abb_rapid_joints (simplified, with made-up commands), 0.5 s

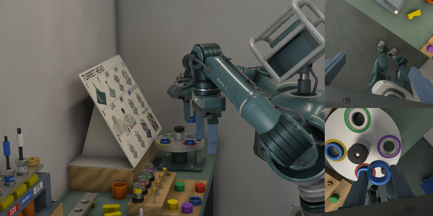R joints 113 73 -94 103 -79 105 -114, 408 -389 1173, 0 1 -100, -58 -81 -1, 39. L joints 159 71 -116 118 129 -115 71, 279 320 1294, 0 0 -100, 34 -94 0, 110. Torso joints 481. Base. Camera 152 1551 1670, 18 -96 -23, -98 -18 -1
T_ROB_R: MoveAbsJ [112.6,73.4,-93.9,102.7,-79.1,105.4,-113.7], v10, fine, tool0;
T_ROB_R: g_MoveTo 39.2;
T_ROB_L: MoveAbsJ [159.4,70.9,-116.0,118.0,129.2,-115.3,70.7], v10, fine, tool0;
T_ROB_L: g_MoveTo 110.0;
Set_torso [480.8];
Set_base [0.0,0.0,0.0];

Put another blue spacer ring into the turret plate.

T_ROB_R: MoveAbsJ [111.5,77.7,-100.1,101.7,-83.1,99.4,-120.1], v150, fine, tool0;
T_ROB_R: g_MoveTo 30.4;
